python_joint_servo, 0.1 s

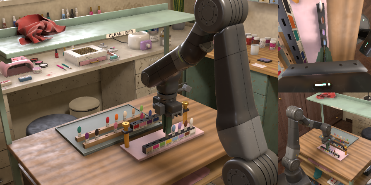R joints -19 25 100 0 55 92, 463 69 74, 0 0 -100, -96 -28 0, 5. Torso joints 406. Base. Camera -573 523 706, 87 -29 -39, -33 -94 -3
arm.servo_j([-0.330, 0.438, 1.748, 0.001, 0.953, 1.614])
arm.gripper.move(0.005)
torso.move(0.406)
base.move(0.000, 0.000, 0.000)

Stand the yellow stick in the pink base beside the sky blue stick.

arm.servo_j([-0.330, 0.448, 1.753, 0.001, 0.936, 1.615])
arm.gripper.move(0.000)
